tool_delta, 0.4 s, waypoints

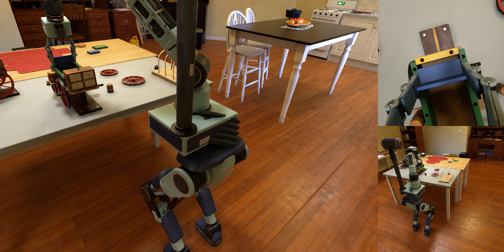R -576 329 1061, -17 97 20, 76 0 65, 79. Base. Camera 1320, 2 54 84, 100 -3 0

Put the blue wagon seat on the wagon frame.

R499500503499501499512
